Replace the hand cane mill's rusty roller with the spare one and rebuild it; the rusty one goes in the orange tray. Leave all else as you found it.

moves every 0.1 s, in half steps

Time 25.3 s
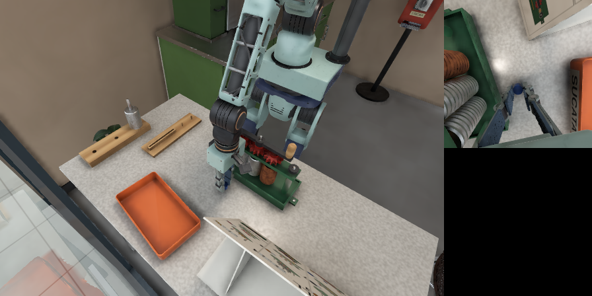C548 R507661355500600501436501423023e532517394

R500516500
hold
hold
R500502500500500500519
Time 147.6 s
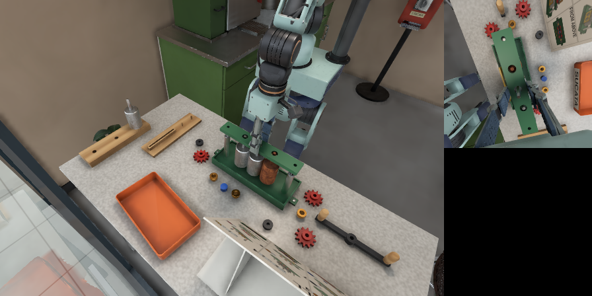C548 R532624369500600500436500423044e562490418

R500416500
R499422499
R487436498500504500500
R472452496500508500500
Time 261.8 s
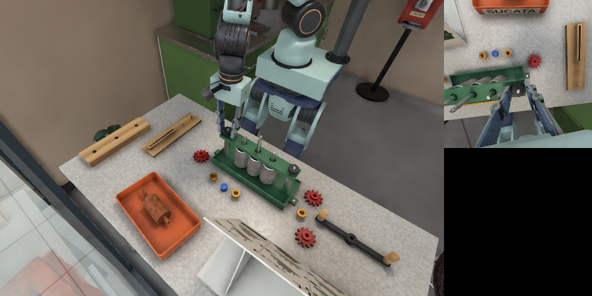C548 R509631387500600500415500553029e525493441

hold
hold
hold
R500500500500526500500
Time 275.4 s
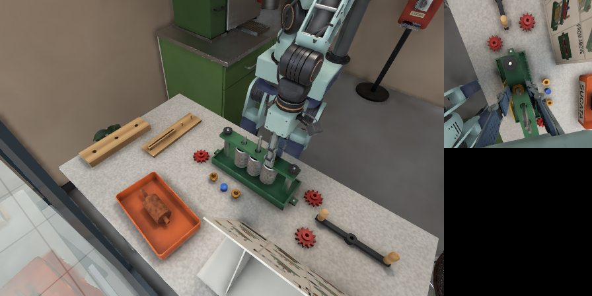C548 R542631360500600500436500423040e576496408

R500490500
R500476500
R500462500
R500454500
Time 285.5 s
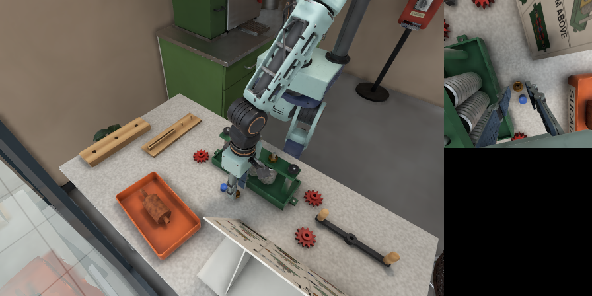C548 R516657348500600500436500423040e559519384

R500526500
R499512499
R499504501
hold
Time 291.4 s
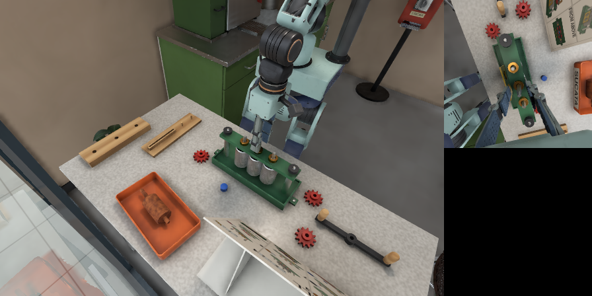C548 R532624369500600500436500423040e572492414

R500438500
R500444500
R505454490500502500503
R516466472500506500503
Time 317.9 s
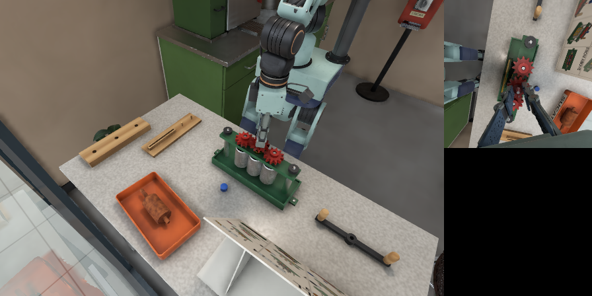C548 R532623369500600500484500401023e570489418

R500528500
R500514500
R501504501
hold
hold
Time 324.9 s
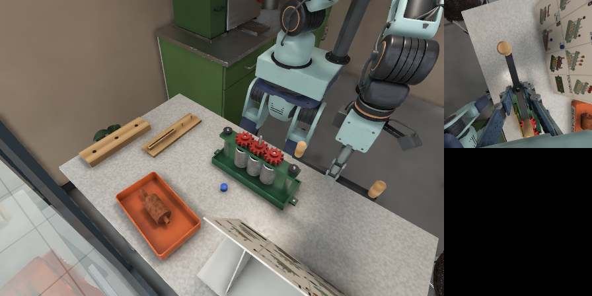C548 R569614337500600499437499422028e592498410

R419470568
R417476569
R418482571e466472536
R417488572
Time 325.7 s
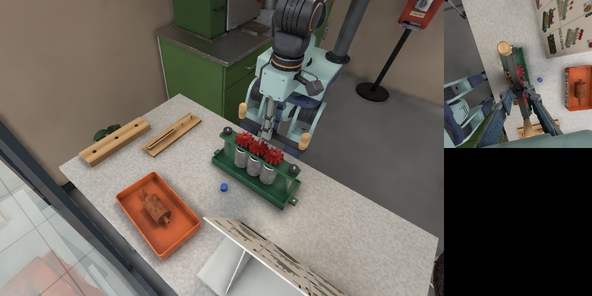C548 R535610366501600499438500421028e575487424

R476514519
hold
hold
hold
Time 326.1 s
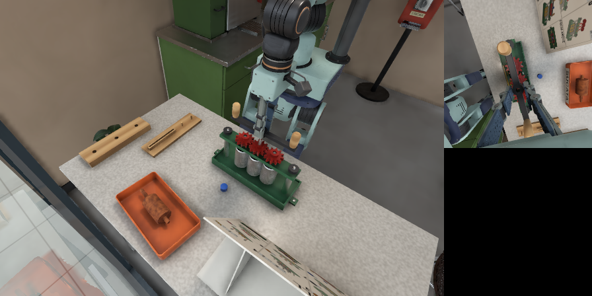C548 R532612369500600500438500421028e574487424

R500502500
R501508501
R503514500
R501518499
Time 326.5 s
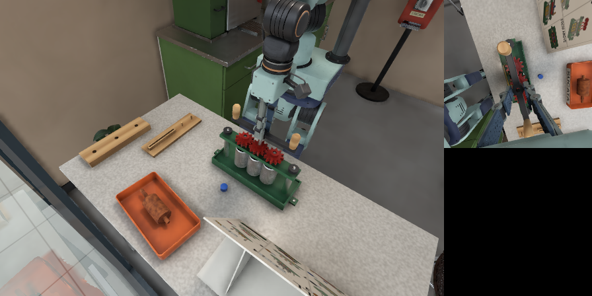C548 R532614369500600500438500421028e574488422

R500512500
hold
hold
R500514500
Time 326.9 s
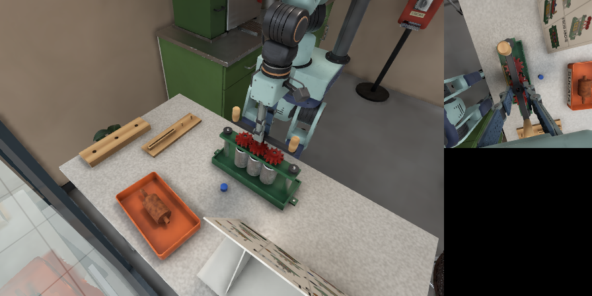C548 R532616369500600500438500421028e574488421

R500530500
R500534500
R501526501
R501514501
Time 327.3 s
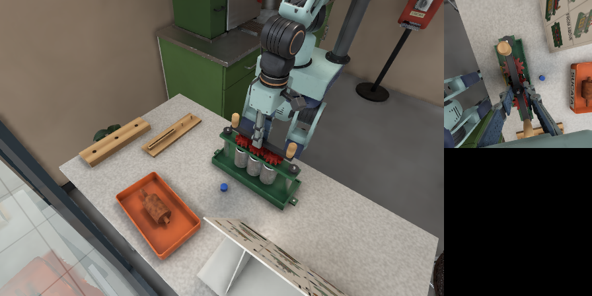C548 R532622369500600499438499421029e574491416

hold
hold
R501508501501500499519
hold
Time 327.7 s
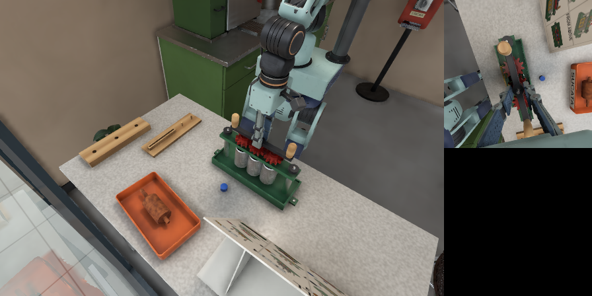C548 R532622369500600500438500421029e574491416

hold
hold
R500498500
hold
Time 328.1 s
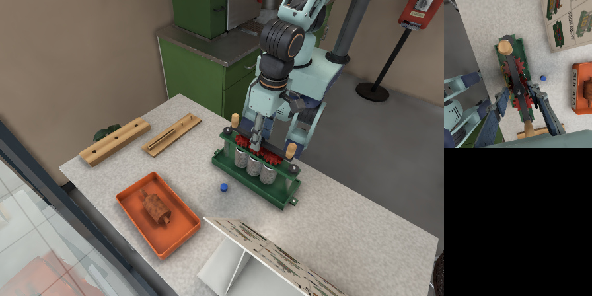C548 R532623369500600500438500421048e574491415

R500490500
R500476500
R500464500
R500456500
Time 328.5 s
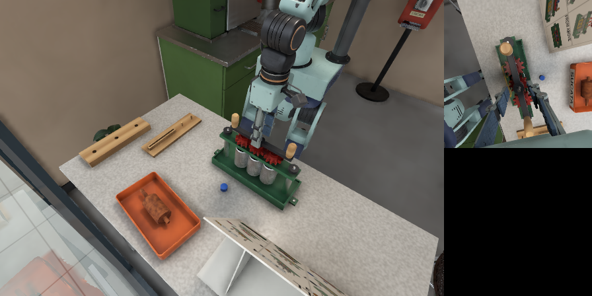C548 R532618369500600500438500421048e574489419

R490454495500500500494
R474454486
R455472474500502500500
R434502463
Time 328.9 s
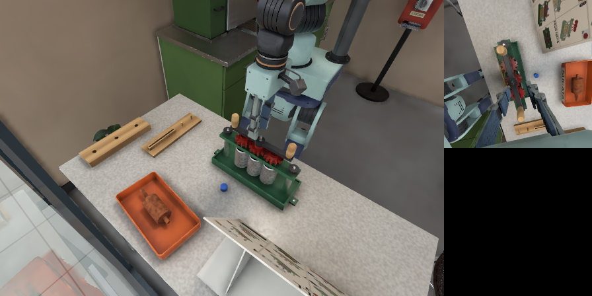C548 R527609366500600499438500422042e573488421

R428534462501502501500
R435558467e479550417
R448574472499502501500
R461586478
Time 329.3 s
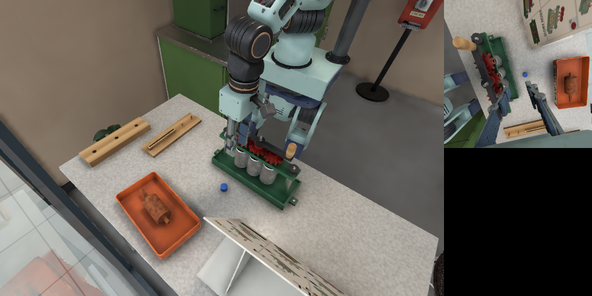C548 R513621358500600501437501423042e568499403

R471592483
R478594488
R485594492
R490596495
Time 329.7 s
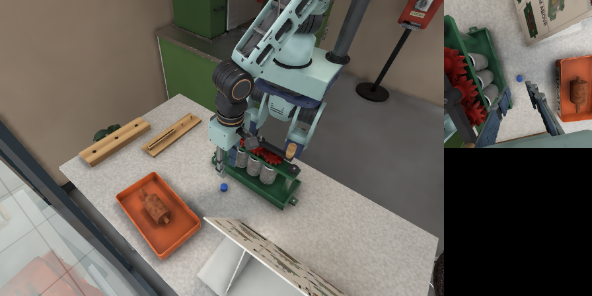C548 R508641355500600501437501423042e560510391

R494586497
R497568497
R500542500
hold
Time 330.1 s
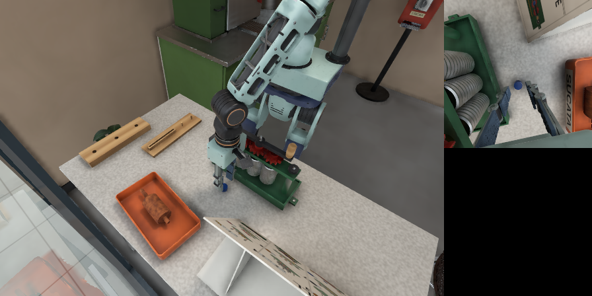C548 R507656355500600500437500423042e555519385

R501502501
R501498499500502500500
hold
R500500500
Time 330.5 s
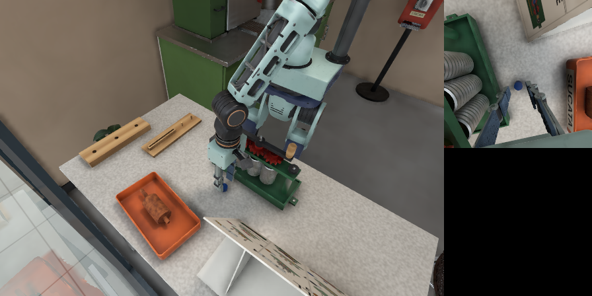C548 R507656355500600500436500423042e555519385

R499512501
R500532500
R499538499
R499524499
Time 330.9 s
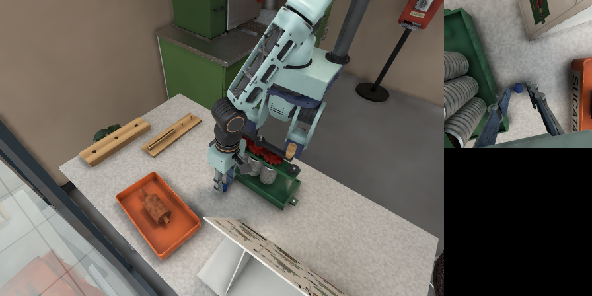C548 R507661355500600500436500423042e553522383

R500508500
hold
hold
hold
R500500500500500500460
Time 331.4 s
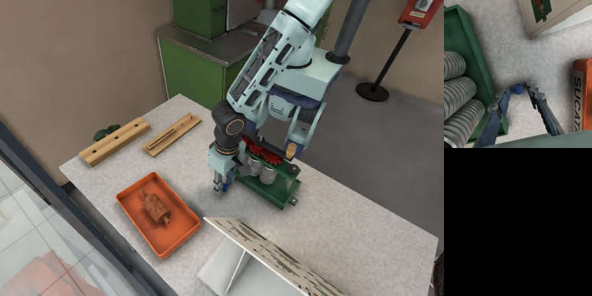C548 R507663355500600500436500423042e553523382

R500500500500500500460
R500500500500500500461
hold
hold
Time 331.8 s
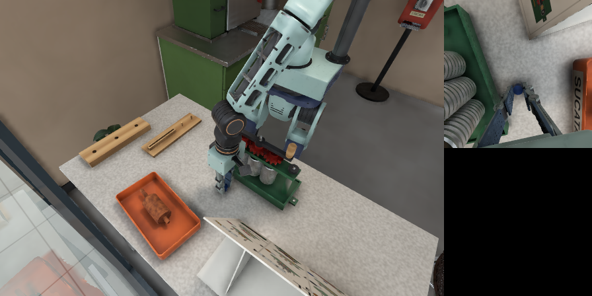C548 R507663355500600500436500423023e553523382

hold
hold
hold
R500490500
R500476500
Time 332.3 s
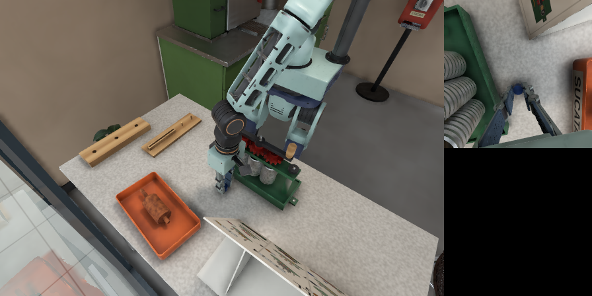C548 R507662355500600500436500423023e553522383

R501446501
R504416502
R508398506
R512392508e544440546
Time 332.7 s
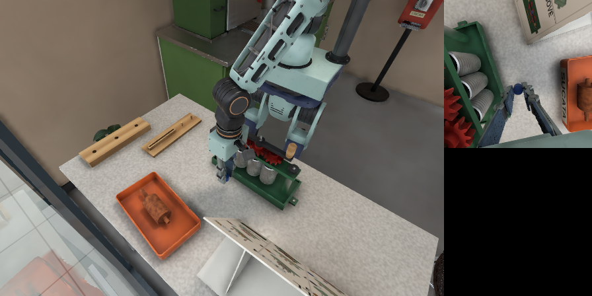C548 R508646355500600499436499423023e558512390

R521392511e545442551
R529394514e542442559
R539398522e540442569
R550406528e540444577
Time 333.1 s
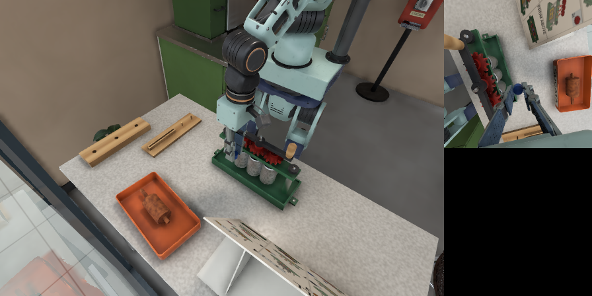C548 R514622359500600499436499423023e568498403

R567422536
R578444542501498499500
R569480538
R552508528
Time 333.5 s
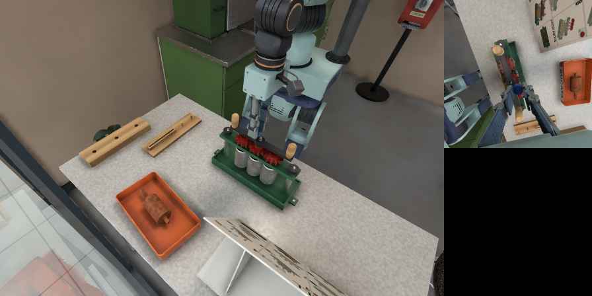C548 R527610366499600499437499423023e574488422

R529514514
R508506503
R500502500
hold
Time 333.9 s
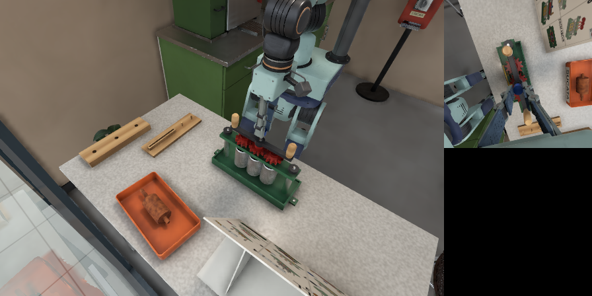C548 R532612369500600500437500423023e575487423

hold
R501504499
R501508499
R500516500
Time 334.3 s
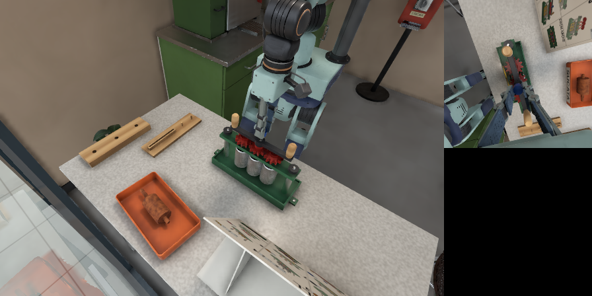C548 R532612368500600500437500423023e575488422

R500520500
R500514500
hold
hold
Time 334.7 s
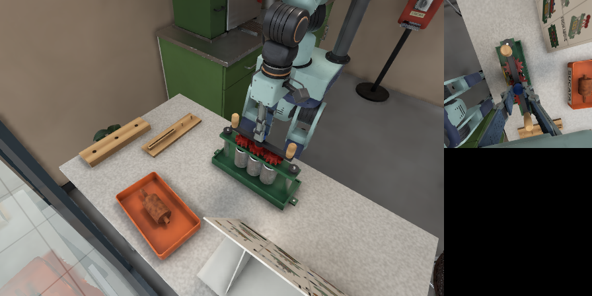C548 R532615368500600500437500423023e575489420

hold
hold
R500510500
R500522500
R500526500
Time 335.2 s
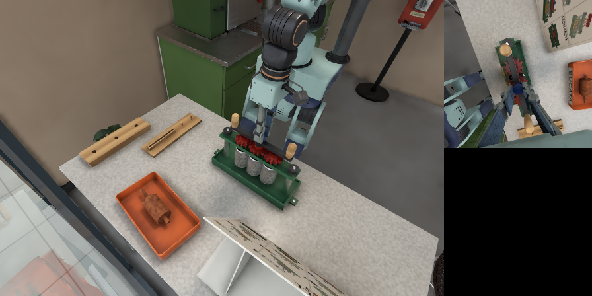C548 R532617368500600500437500423023e575489419

R503526500
hold
hold
hold
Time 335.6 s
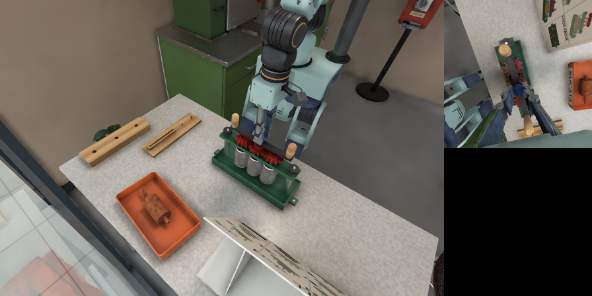C548 R532618368500600499436499423023e575490418

hold
R501508501
R501498501
R501496501
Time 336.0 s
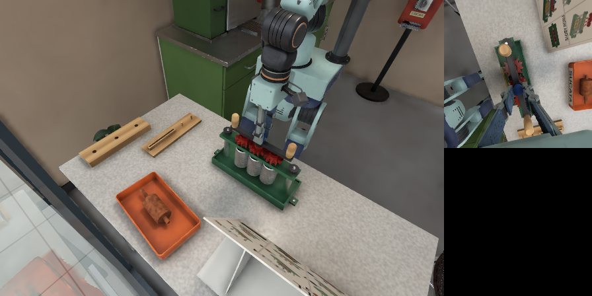C548 R532618368500600500437499423023e575489419

hold
hold
R501496501501500499519
hold
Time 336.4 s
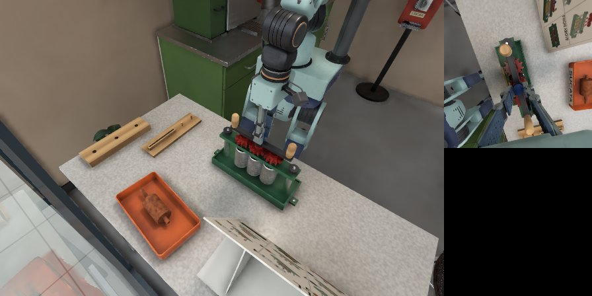C548 R532618369500600500437500423030e575489419

hold
hold
R499494499500500500518
R500466500
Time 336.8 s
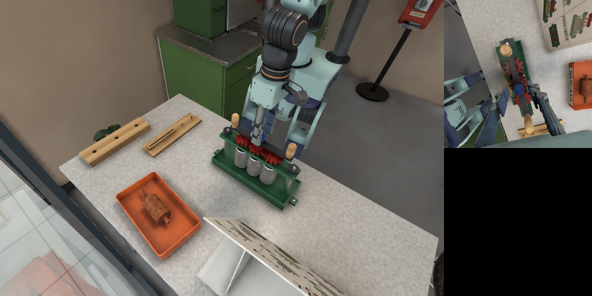C548 R532616368500600500437500423053e575489419

R500436500
R501414501
R500406500
R500412500
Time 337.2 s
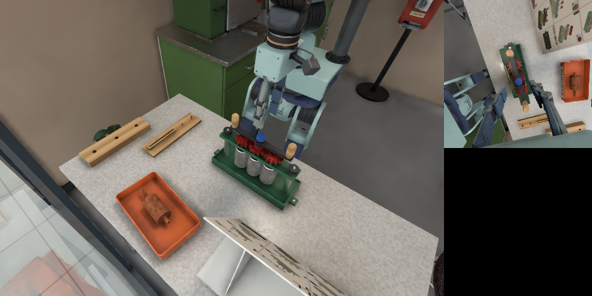C548 R532599368500600499437499423060e573484432

R499430501
R500460500
R500488500
hold
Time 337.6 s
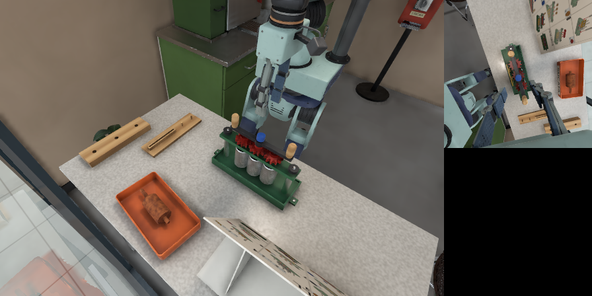C548 R532590369500600500437500423060e570482439

hold
hold
hold
hold
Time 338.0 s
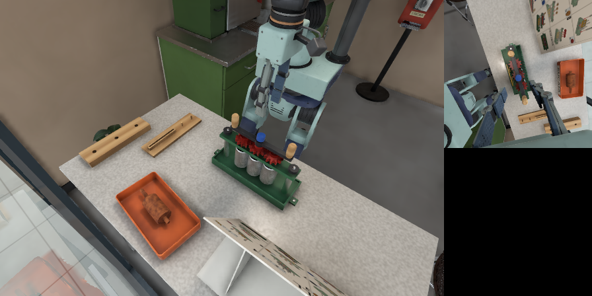C548 R532590369500600500437500423060e570482439

hold
hold
hold
hold
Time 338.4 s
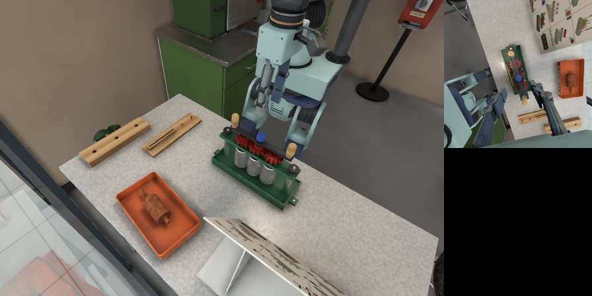C548 R532590369500600500437500423060e570482439

done
